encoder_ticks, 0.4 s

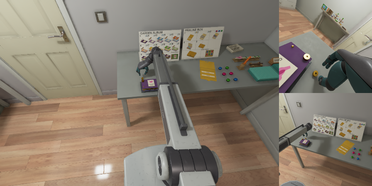R joints 5 80 287 37 -85 -100, 785 43 60, -1 -1 -100, 0 100 -1, 32, tips 15 24 122, 24 71 123, 7 71 123, -9 31 79, -18 32 70. Torso joints 675. Base. Camera 26 162 864, 57 -7 -82, -12 -99 0
2107,2957,287,2464,1078,910,32,15,24,122,24,71,123,7,71,123,-9,31,79,-18,32,70,675,0,0,2048

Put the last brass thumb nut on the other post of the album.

2107,2957,288,2465,1090,913,32,16,24,122,24,71,123,7,71,123,-9,31,78,-17,32,71,675,0,0,2048
